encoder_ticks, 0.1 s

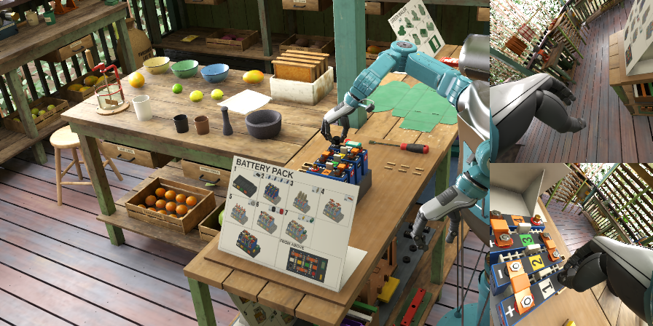R joints 123 72 -105 126 66 -76 68, 481 -319 1051, 2 0 -100, 98 -19 2, 14, tips 16 30 124, 22 57 125, 4 62 125. L joints 6 106 30 105 99 -77 24, 449 431 1195, 0 0 -100, -100 -1 0, 43, tips 15 -18 125, 21 -76 126, 5 -76 126. Torso joints 286. Base. Camera 882 1382 2036, -4 -86 -51, -98 12 -12
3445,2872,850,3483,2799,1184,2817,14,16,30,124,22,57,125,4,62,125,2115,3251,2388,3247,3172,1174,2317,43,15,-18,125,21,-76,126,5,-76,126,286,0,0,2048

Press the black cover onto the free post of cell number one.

3438,2873,848,3484,2792,1189,2820,0,19,52,116,20,43,119,5,53,121,2115,3252,2388,3247,3172,1175,2317,43,15,-18,125,21,-76,126,5,-76,126,286,0,0,2048
